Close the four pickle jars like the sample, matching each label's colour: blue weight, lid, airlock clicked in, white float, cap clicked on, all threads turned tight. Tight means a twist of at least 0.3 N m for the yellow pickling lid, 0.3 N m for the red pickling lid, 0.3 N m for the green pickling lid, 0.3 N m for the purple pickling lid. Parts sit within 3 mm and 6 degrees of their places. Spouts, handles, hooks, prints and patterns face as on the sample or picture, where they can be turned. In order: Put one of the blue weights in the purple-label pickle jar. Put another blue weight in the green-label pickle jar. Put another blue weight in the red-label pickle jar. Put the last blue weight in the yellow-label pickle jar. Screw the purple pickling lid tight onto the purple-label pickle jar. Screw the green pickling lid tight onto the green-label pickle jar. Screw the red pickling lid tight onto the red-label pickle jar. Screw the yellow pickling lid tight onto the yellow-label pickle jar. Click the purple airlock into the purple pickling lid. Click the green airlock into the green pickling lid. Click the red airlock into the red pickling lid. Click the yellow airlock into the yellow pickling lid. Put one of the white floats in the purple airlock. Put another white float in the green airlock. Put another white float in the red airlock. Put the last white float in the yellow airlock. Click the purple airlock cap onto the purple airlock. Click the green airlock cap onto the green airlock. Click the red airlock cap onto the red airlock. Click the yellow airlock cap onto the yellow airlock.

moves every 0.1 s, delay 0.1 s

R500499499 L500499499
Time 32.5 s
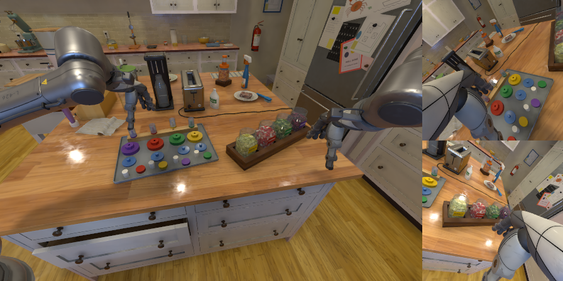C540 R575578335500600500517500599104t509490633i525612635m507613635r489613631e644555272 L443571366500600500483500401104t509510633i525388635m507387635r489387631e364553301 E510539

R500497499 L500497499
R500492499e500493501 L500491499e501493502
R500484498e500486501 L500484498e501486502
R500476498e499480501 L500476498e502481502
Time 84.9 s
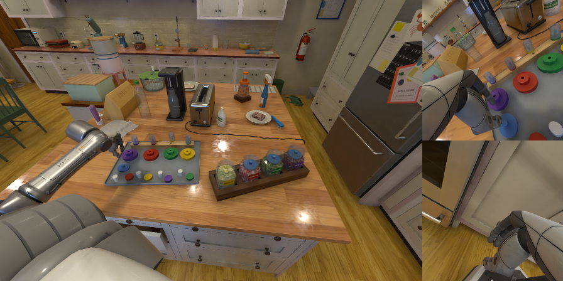C540 R556783168500600500478500403030t515528634i525574635m506574635r489574631e571650187 L386642393501600500505500400013t515470634i517429636m507453581r489456571e371603282 E535540

hold
hold
hold
hold
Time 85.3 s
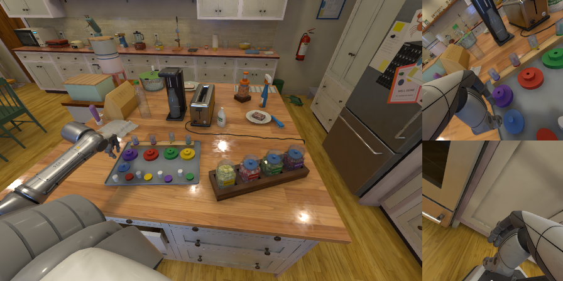C540 R556783168500600500478500403030t515528634i525574635m506574635r489574631e571650187 L382643393500600500505500400013t515470634i517429636m507453581r489456571e371603281 E535540

hold
L501499499
L502498499
hold
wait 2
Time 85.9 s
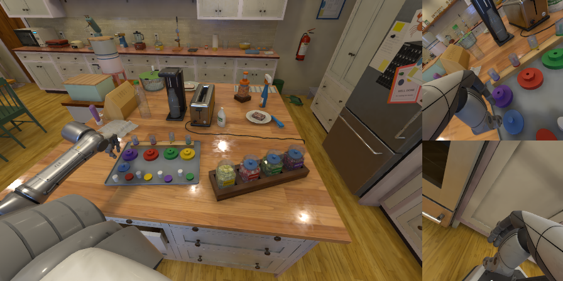C540 R556783168500600500478500402030t515528634i525574635m506574635r489574631e571650187 L382643393500600500505500400013t515470634i517429636m507453581r489456571e371603281 E535540

L500519499
L500539499
L500546499500499500500
L501537499
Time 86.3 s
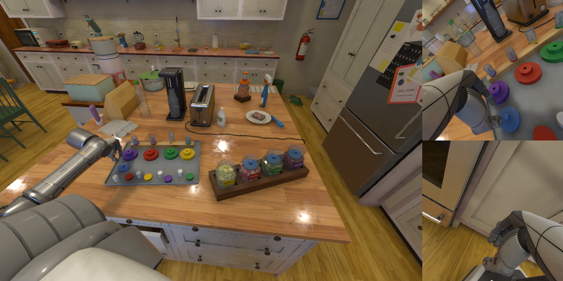C540 R556783168500600500478500403030t515528634i525574635m506574635r489574631e571650187 L382653393500600500505500400013t515470634i517429636m507453581r489456571e373606281 E535540

L501527499
L501518499
L501509498
hold
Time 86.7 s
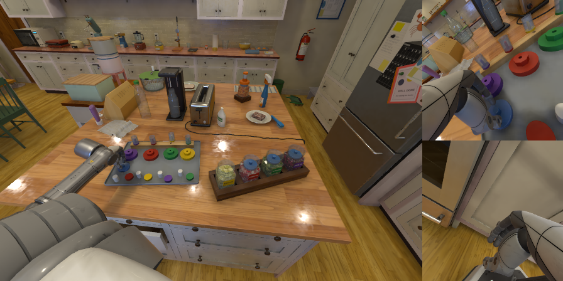C540 R556783168500600500478500402030t515528634i525574635m506574635r489574631e571650187 L382664393500600500506500400013t515470634i517429636m507453581r489456571e377612280 E535540

hold
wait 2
Lt501497500i500504500
Lt501496500i500505500
Lt501496500i500506500
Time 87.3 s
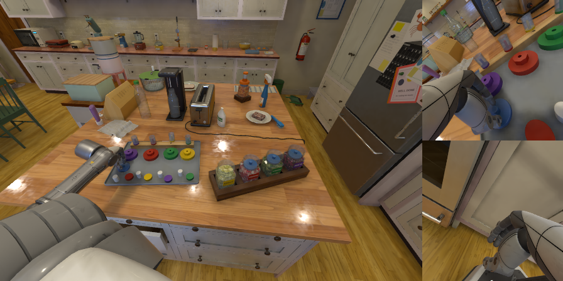C540 R556783168500600500478500402030t515528634i525574635m506574635r489574631e571650187 L382664393500600500506500400011t515469634i517431636m507453580r489456571e377613280 E535540

Lt500496500i500506500
Li501506500
Lt501497501i501506500
Lt500498499i501504498
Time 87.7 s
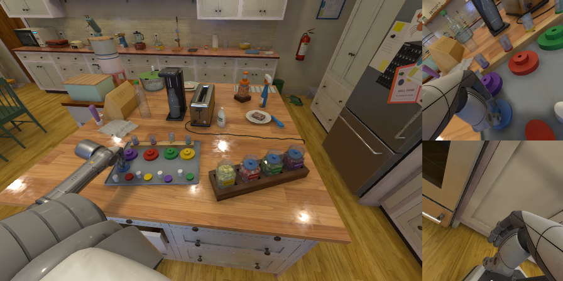C540 R556783168500600500478500403030t515528634i525574635m506574635r489574631e571650187 L382664393500600500506500400005t516466634i517436636m507453580r489456571e377613280 E535540

Lt501492497i501509496m500500497r500500498
Lt501486495i502513495r500500497
Lt501485495m500500496r500500497
L501493499t501486496m500500497r500500497
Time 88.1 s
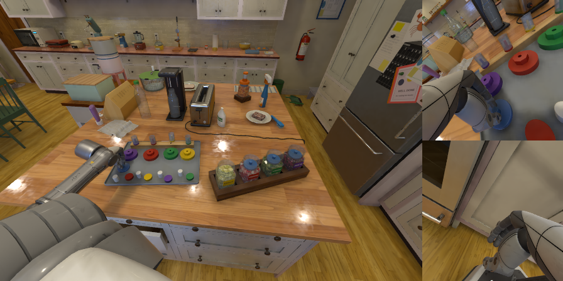C540 R556783168500600500478500403030t515528634i525574635m506574635r489574631e571650187 L382664393500600500506500400003t516465634i517438635m507453578r489456569e377613280 E535540

L501482499t501486496i502513495m500500497r500500497
L506470500500503501500t501487496m500500497r500500497
L517459501500508500500t501487496m500500497r500499497
L533458502500513500500t501486496m500500497r500499497
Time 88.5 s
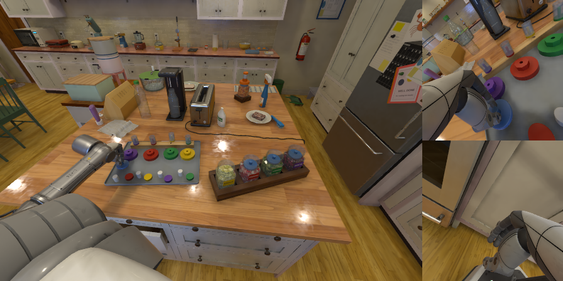C540 R556783168500600500478500402030t515528634i525574635m506574635r489574631e571650187 L384656393500600500504500400003t516465634i517438635m507453574r489456565e375610280 E535540

L550465504500517500500t501486496m500500497r500499497
L562473504499520500500t501486496m500500497r500499497
L567476503499521499500t501486496m500500497
L567476500500520499500
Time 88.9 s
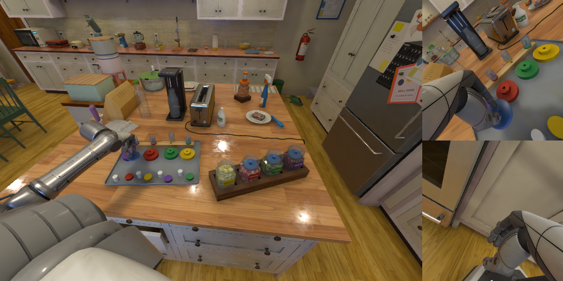C540 R556783168500600500478500403030t515528634i525574635m506574635r489574631e571650187 L404643395499600500479500402003t516465634i517438635m507452571r489455561e372603286 E535540

L567476498500520499500t501486496m500499498r500499499
L567476495500521499500
L567476493500521499500
L566476491500520499500
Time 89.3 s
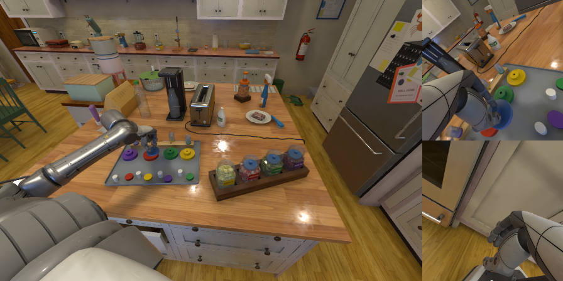C540 R556783168500600500478500402030t515528634i525574635m506574635r489574631e571650187 L431634395499600500453500412004t516465634i517438635m507451569r489454560e373598297 E535540

L566475489500521499500
L566475486499521499500e516491536
L565475484499521499500
L565475481500520499500
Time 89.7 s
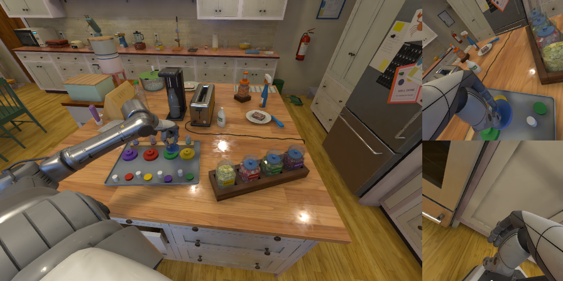C540 R556783168500600500478500403030t515528634i525574635m506574635r489574631e571650187 L458625390499600500429499429004t516465634i517438635m507451569r489454560e378593311 E535540

L564475479500520499500
L563475476500521499500
L563476474500521499500
L562476472500521499500e536499536
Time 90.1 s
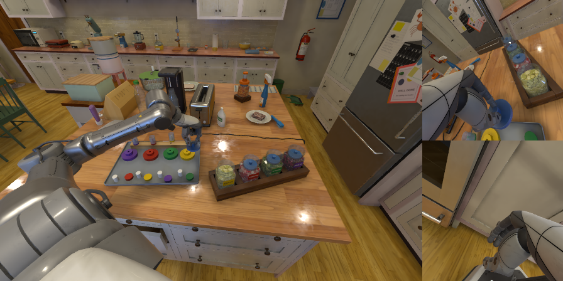C540 R556783168500600500478500402030t515528634i525574635m506574635r489574631e571650186 L483616382499600500412499452004t516465634i517438635m507451569r489454560e387589326 E535540

L560476471499520499500e542501536
L557478470499519499500
L551483472499517499500
L538492478500513498500
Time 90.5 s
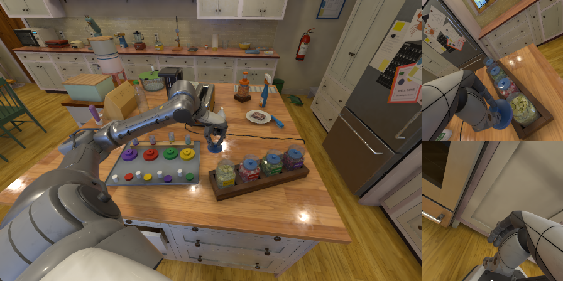C540 R555783168500600500478500403030t515528634i525574635m506574635r489574631e570650186 L506607371498600500403499477004t516464634i517438635m507451569r489454560e402588341 E535540

L523504486
L510510492
L503506496
hold
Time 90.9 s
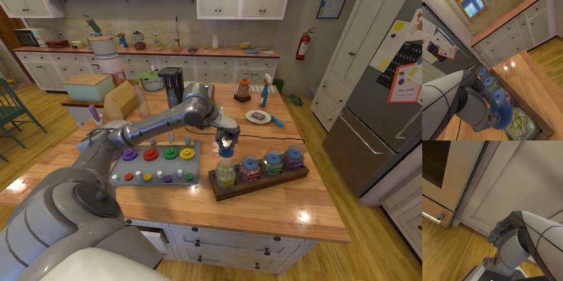C540 R555783168500600500478500402030t515528634i525574635m506574635r489574631e570650186 L515609366500600500401500486004t516464634i517438635m507451569r489454560e411591345 E535540

hold
L502519499
L503539500
L502546499
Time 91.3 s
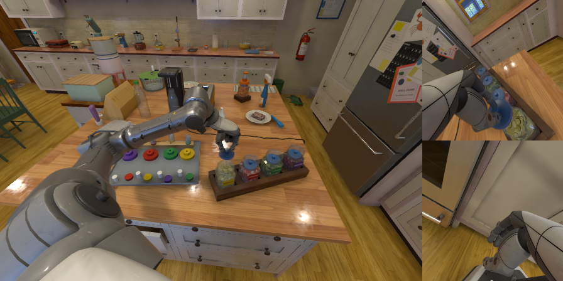C540 R555783168500600500478500403030t515528634i525574635m506574635r489574631e570650186 L515614367500600500401500486004t516464634i517438635m507451569r489454560e411593344 E535540

L500539499500500500500
L500529498
L500521498
L500515498e502511494
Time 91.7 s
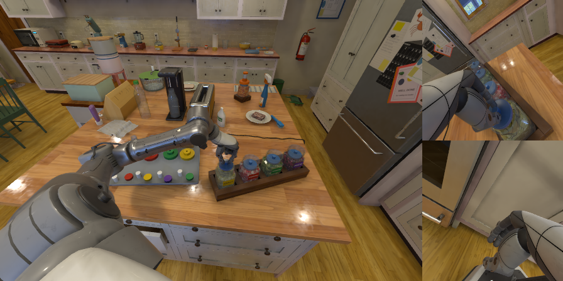C540 R555783168500600500478500402030t515528634i525574635m506574635r489574631e570650186 L516629367500600500401500486004t516464634i517438635m507451569r489454560e410601339 E535540

L500514499
L500513499
L500512499i502512496m500500499
L500507498
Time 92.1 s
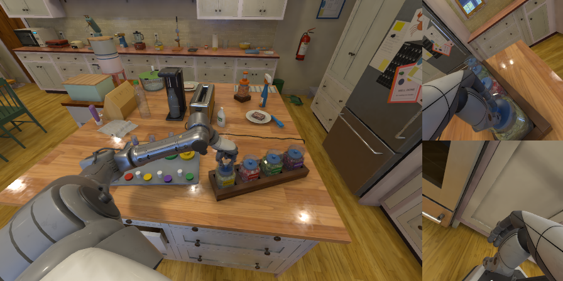C540 R555783168500600500478500402030t515528634i525574635m506574635r489574631e570650186 L515635367500600500401500486004t516464634i517438635m507451568r489454560e410605337 E535540

hold
hold
hold
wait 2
L499499499
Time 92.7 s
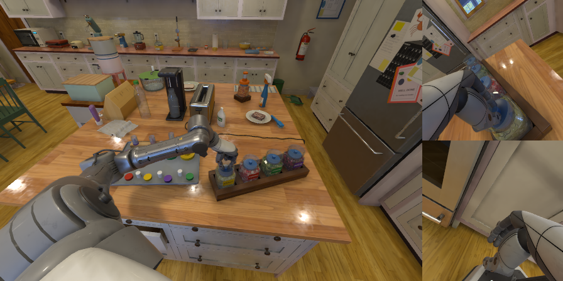C540 R555783168500600500478500403030t515528634i525574635m506574635r489574631e570650186 L515637367500600500401500486003t516464634i517438635m507451568r489454560e410606336 E535540

L498499499
hold
hold
hold
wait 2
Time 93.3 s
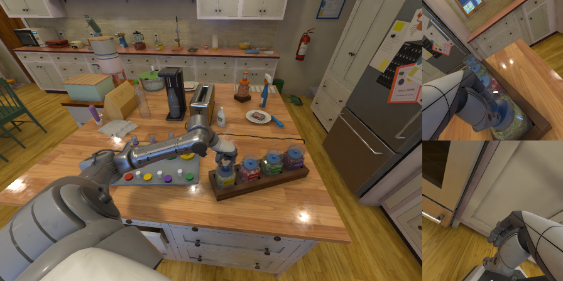C540 R555783168500600500478500402030t515528634i525574635m506574635r489574631e570650186 L515637367500600500401500486003t516464634i517438635m507451568r489454560e410606336 E535540

L499499498
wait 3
L500500499t501493498i501506498
Lt500499500i500501500
Lt500501500i500499500
hold
Lt500501500i500499500
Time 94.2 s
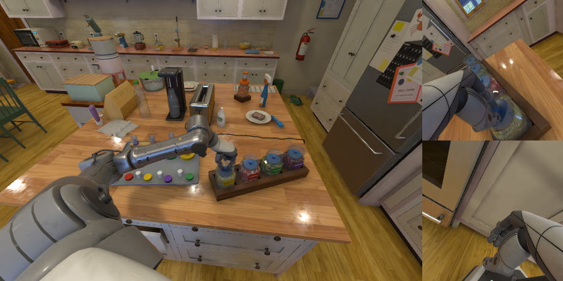C540 R555783168500600500478500402030t515528634i525574635m506574635r489574631e571650186 L515637367500600500401500486006t516466634i517437636m507451568r489454560e410606336 E535540

Lt500501500i500499500
Lt500502500i500498500
hold
Lt500501500i499498500m500500502r500501502
Lt500499500i499497500r500501505
L500497499m500503504r500501505
L500494499m500502504r500501504
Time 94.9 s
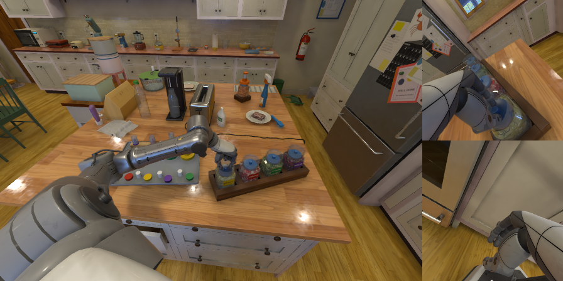C540 R555783168500600500478500402030t515528634i525574635m506574635r489574631e570650186 L515637367500600500401500486009t516468634i517433636m507451569r489455562e410606335 E535540

L500490499m500500503r500501504
L500485499m500500503r500501505
L500478499r500501504
L500470499m500500502r500501503
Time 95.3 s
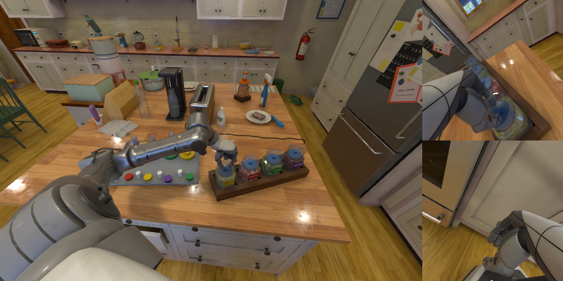C540 R555783168500600500478500403030t515528634i525574635m506574635r489574631e571650186 L515634366500600500401500486008t516467634i516431636m507453573r489456568e410604337 E535540

L500473498m500500502
L500485498m500500502r500500501
L500495499m500500502
Lm500500502
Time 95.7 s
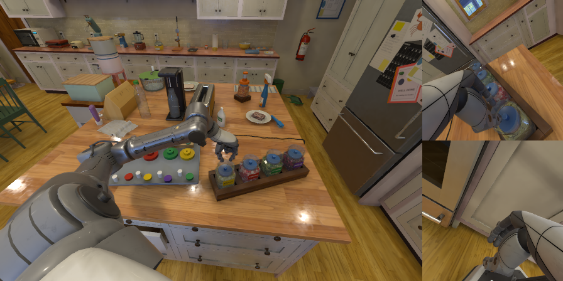C540 R555783168500600500478500403030t515528634i525574635m506574635r489574631e570650186 L515624366500600500401500486008t516467634i516431636m507454576r489457571e410599340 E535540

Lm500500502
Lt500501500i500498500m499500502
Lt498510502i500487502m499499512
Lt496525502i503472502m498490535
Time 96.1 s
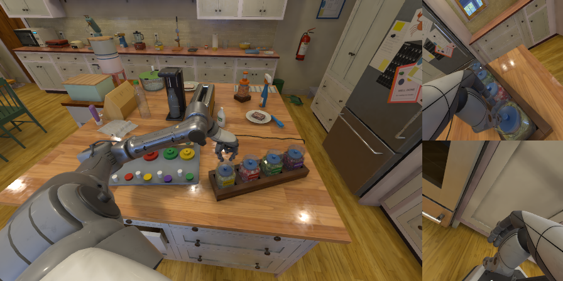C540 R555783168500600500478500402030t515528634i525574635m506574635r489574631e570650186 L515624367500600500401500486009t516467634i516430636m507454578r489457571e410599340 E535540

Lt494535500i506465500m498460552
Lt495533497i506472497m500437543
Li507483497m502453522
Lm502472503
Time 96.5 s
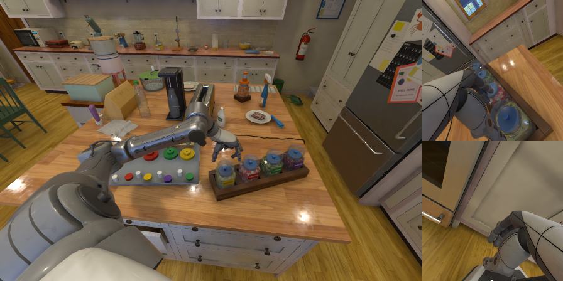C540 R555783168500600500478500403030t515528634i525574635m506574635r489574631e570650186 L515624367500600500401500486089t510504634i522393636m505406635r489457571e410599340 E535540

Lm501488499
hold
Lm500496500
L486497506500495500500t501494501i500503501m500507501
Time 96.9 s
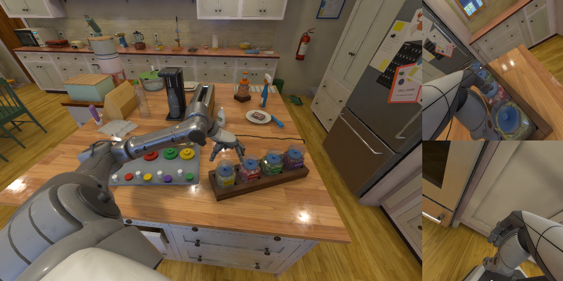C540 R555783168500600500478500402030t515528634i525574635m506574635r489574631e570650186 L515624367500600500401500486104t509510633i526388635m507388635r489457571e410599340 E535540

L463494518500485500500t501491501i500507501m500511501e472493485
L444494527500478500500t502489500i500510500m500512500e459489476
L436496529500475500500t502490500i500510500m500510500e457488472
L436500529500475501500t502490500i500509500m500510500e460490470
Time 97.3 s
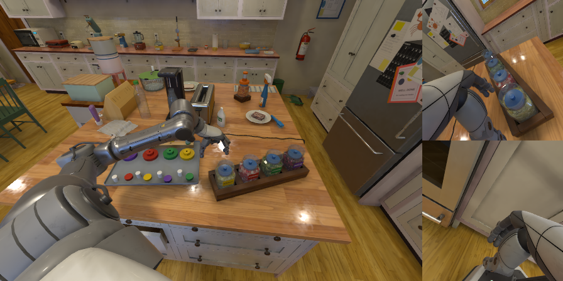C540 R555783168500600500478500403030t515528634i525574635m506574635r489574631e570650186 L499623375500600500406500465085t510499634i526397636m507399636r489457571e400597334 E535540

L437504529501474501500t502490500i500509500m500511500
L437507528501474501500t502490500i500510500m500511500
L436509527500474501500t502490500i500509499m500511499
L436510526500475501500t501491500i500509499m500505499
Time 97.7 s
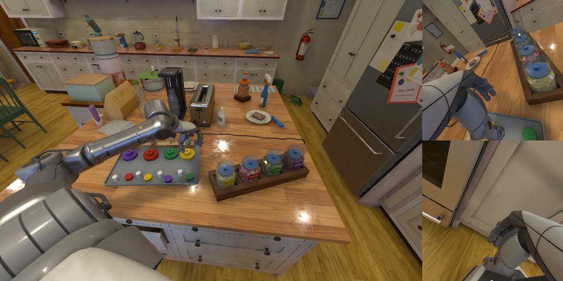C540 R555783168500600500478500403030t515528634i525574635m506574635r489574631e570650187 L473625386501600500425500434060t512487634i526409636m507412636r489457571e385594322 E535540

L436511525501475501500t500497500i500504500m500505500
L435511524501475501500t500498500i500505500e489510475
L435511523501474501500i500501500m500501500e492511478
L435511522500474501500t500494499i500504499m500502499r500500499
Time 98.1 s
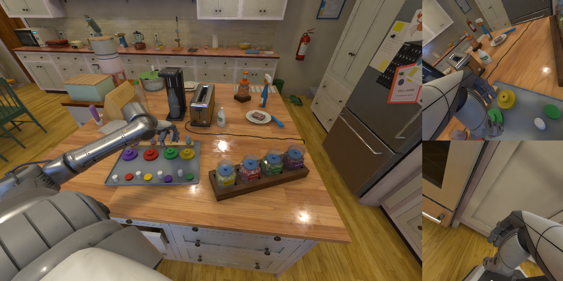C540 R556783168500600500478500403030t515528634i525574635m506574635r489574631e571650187 L447629397501600500452500412048t513481634i526416635m507419635r489457571e379595310 E535540

L434511521500474501500t500499500i500502500m501500500r500500501
L434511520501474501500t500497500m500502500r500500499
L433511519501474502500t500502501i500500501m500499501r500500501
L433511518500475502500
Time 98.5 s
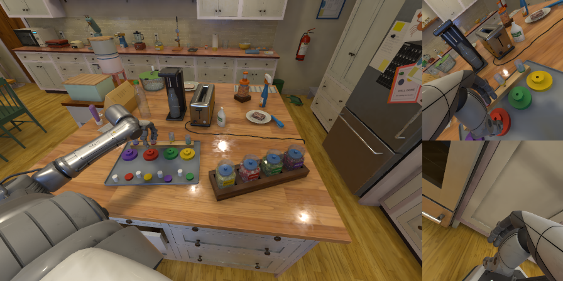C540 R556783168500600500478500402030t515528634i525574635m506574635r489574631e571650186 L420634406501600500487500401043t514478634i526419635m507420635r489457571e376598304 E535540

L433511517500475501500t500501500m500499500
L438510516501476501500
L445509513501478501500
L455507510501484501500
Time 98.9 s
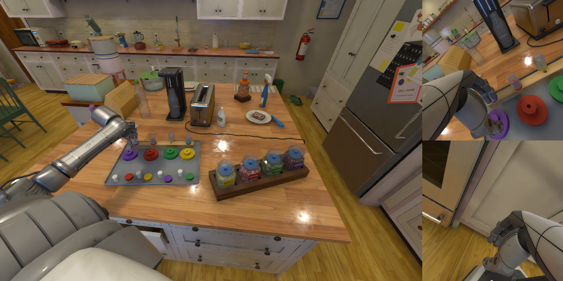C540 R556783168500600500478500403030t515528634i525574635m506574635r489574631e571650186 L394639413501600500520499402045t514479634i526418636m507419635r489457572e377600302 E535540

L467505507
L480503504
hold
L498499499
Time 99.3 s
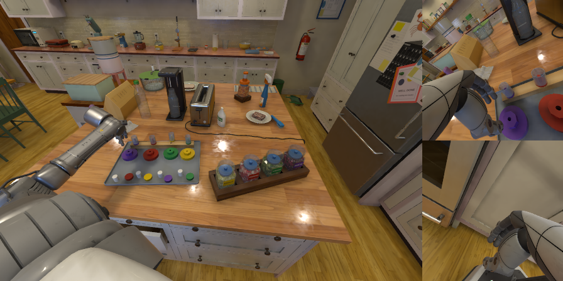C540 R556783168500600500478500403030t515528634i525574635m506574635r489574631e571650186 L382641416501600500530500405045t514479634i526418636m507419635r489457572e378601304 E535540

hold
hold
L501519497
L501538496
L501546495
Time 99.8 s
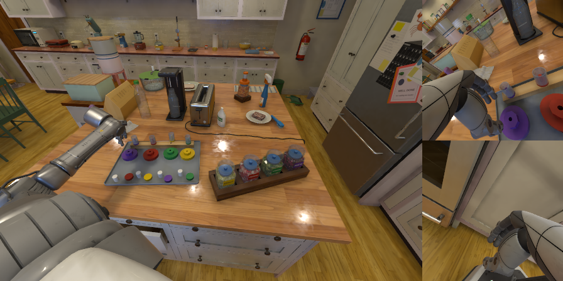C540 R556783168500600500478500403030t515528634i525574635m506574635r489574631e571650186 L382643416500600500530500405045t514479634i526418636m507419635r489457572e378602304 E535540

L501538497
L501528497
L501518498
L500508499
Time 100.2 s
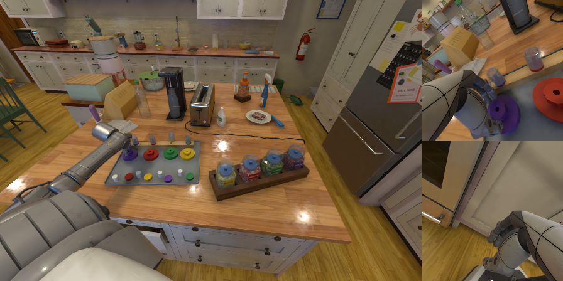C540 R556783168500600500478500402030t515528634i525574635m506574635r489574631e571650186 L382660415500600500530500405045t514479634i526418636m507419635r489457572e383609302 E535540

hold
hold
L500499498
Lt500498500i500503500m500502500
Lt501495500i500506500m500505500
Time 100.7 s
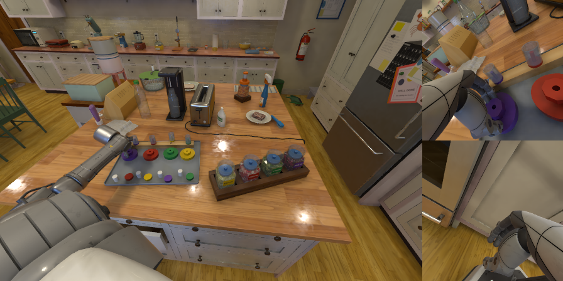C540 R556783168500600500478500403030t515528634i525574635m506574635r489574631e571650186 L382662415500600500530500405045t514479634i526418636m507419635r489457572e384610302 E535540

Li500506500
Lt501496500i500506500m500505500
Lt500500501m500505500
Lt500501500i500501499m500505500
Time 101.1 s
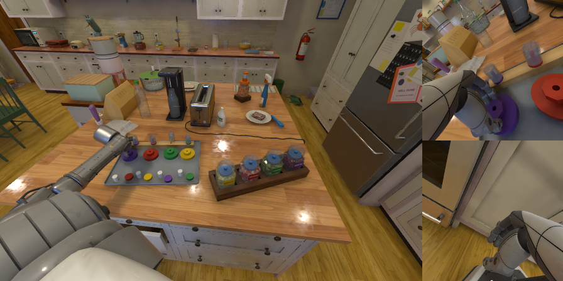C540 R556783168500600500478500402030t515528634i525574635m506574635r489574631e571650186 L382662415500600500530500405035t514476634i526424636m507424635r489457572e384610302 E535540

Lt500499500i500503499m500501500
Lt502482496i499509498m500505498r500500498
Lt503467490i498516496m499512495r500500497
Lt503468490i498516496r500500497
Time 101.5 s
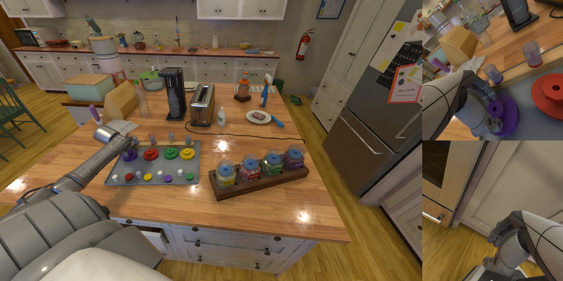C540 R556783168500600500478500402030t515528634i525574635m506574635r489574631e571650186 L382662415500600500530500405033t514475634i526426635m507427635r489457571e384610302 E535540

L501497499t503469490i497518495m499514495r500500497
L501488499t503469490i497519495r500500497
L502476498t503468489r500500497e492488501
L507463497500498500500t503467488i498519494r500500497e490485501
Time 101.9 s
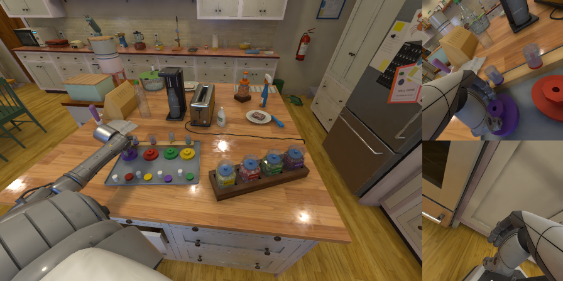C540 R556783168500600500478500402030t515528634i525574635m506574635r489574631e571650186 L382660415500600500530500405031t515474634i526426636m506428635r489457567e383610302 E535540

L515455495500496500500t503466488i498520494m500514494r500499497
L528456492500494500500t503464486i497521493m500515493r500499497
L539459490500494500500t504461484i496523492m500517492r500499497
L546463489499494500500t504459483i496524492m500518492r500499497
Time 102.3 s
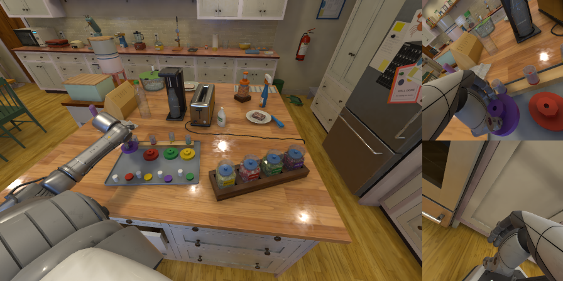C540 R556783168500600500478500403030t515528634i525574635m506574635r489574631e571650186 L390643413500600501536501407030t515473634i526426636m506428635r489456563e380605302 E535540

L547465488499494500500t504460484
L548466488499493500500t504460484r500499499
L548466488499493500500t504459483r500498499
L548465488500493500500t504459483e514495526
